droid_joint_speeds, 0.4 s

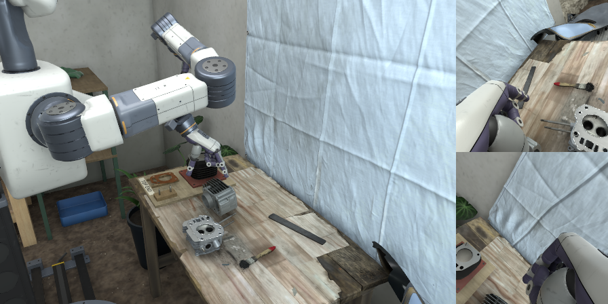R joints 99 13 -76 94 -117 98 -105, 561 35 433, 0 0 -100, 100 0 0, 0, tips 21 44 80, 17 48 124, 6 44 74, -10 40 66, -22 39 60. L joints 59 9 -70 102 46 -73 38, 465 -149 216, -10 -11 -99, -69 73 -2, 72, tips 15 12 123, 15 -105 124, 6 -43 75, -10 -40 67, -21 -39 59. Torso joints 601. Base. Camera -128 -972 764, 57 70 -42, 77 -64 0

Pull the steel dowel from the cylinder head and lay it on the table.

[0.00, 0.00, 0.00, 0.00, 0.00, 0.00, 0.00, 1.00, 0.000, 0.000, 0.000, 0.000, 0.000, 0.000, 0.000, 0.000, 0.000, 0.000, 0.000, 0.000, 0.000, 0.000, 0.000, 0.28, -0.19, -0.48, -0.08, -0.10, 0.10, 0.11, 0.25, 0.000, 0.000, 0.000, 0.000, 0.000, 0.000, 0.000, 0.000, 0.000, 0.000, 0.000, 0.000, 0.000, 0.000, 0.000, 0.001, 0.000, 0.000, 0.000]
